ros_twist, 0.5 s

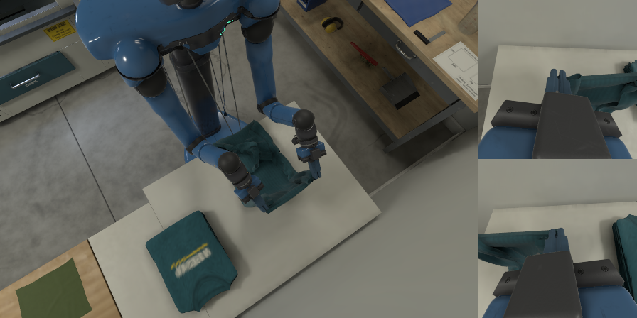R 626 -90 260, 82 16 -56, 19 -98 0, 4. L 628 154 261, 82 -15 -55, -18 -98 0, 4. Base. Camera 680 -230 1243, -26 16 -95, 52 85 0

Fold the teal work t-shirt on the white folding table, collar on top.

right_twist: {linear: {x: -0.054, y: 0.001, z: 0.022}, angular: {x: 0.01, y: -0.04, z: 0.03}}
right_gripper: {position: 0.000}
left_twist: {linear: {x: -0.056, y: 0.003, z: 0.023}, angular: {x: -0.01, y: -0.05, z: -0.04}}
left_gripper: {position: 0.000}
cmd_vel: {linear: {x: 0.000, y: 0.000}, angular: {z: 0.000}}
